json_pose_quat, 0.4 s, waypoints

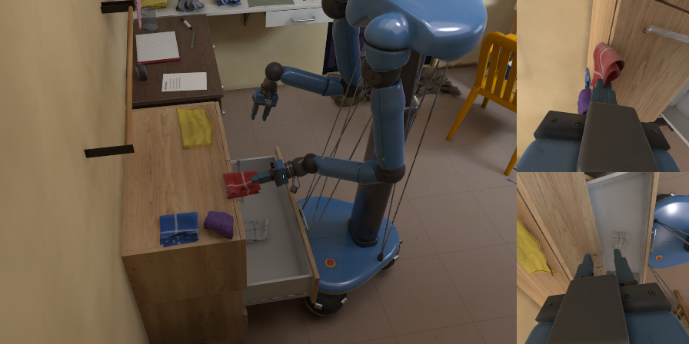R 353 -250 853, 27 0 -96, -96 -1 -27, 40. L 428 87 820, 97 0 -23, -23 0 -97, 3. Base. Camera 643 1333 2124, -13 -70 -71, -98 17 1
{"right": {"position": [0.353, -0.250, 0.853], "rotation": [0.099, -0.703, 0.698, -0.096], "gripper": 0.040}, "left": {"position": [0.428, 0.087, 0.820], "rotation": [0.440, -0.556, 0.552, -0.439], "gripper": 0.003}, "base": [0.000, 0.000, 0.000]}

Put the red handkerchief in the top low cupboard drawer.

{"left": {"position": [0.392, 0.087, 0.823], "rotation": [0.407, -0.581, 0.577, -0.406], "gripper": 0.000}}
